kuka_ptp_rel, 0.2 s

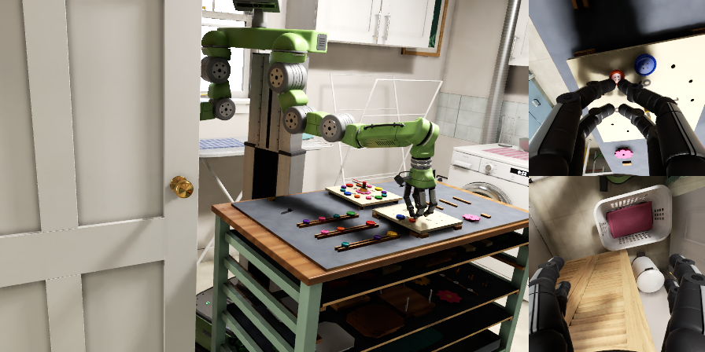R joints 20 -13 85 46 73 -162 -8, 477 -338 104, 0 0 -100, 49 87 0, 126, tips 18 -74 147, 18 74 147, -18 74 147, -18 -74 147. L joints 84 31 47 25 36 -124 18, 111 775 65, -12 7 -99, -50 -87 0, 1, tips 19 8 147, 18 -9 147, -18 -10 147, -18 10 147. Torso joints 740. Base. Camera 1425 1238 522, -74 -62 -27, -65 76 6

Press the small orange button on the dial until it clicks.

L: PTP_REL {A1 -0.03, A2 0.09, A3 -0.85, A4 0.12, A5 -0.58, A6 0.98, A7 -0.47}
L: GRIP(0.0)
L: SET_index({index_x 0.0, index_y 1.8, index_z 0.0})
L: SET_middle({middle_x 0.0, middle_y 2.7, middle_z 0.0})
L: SET_ring({ring_x 0.0, ring_y -2.7, ring_z 0.0})
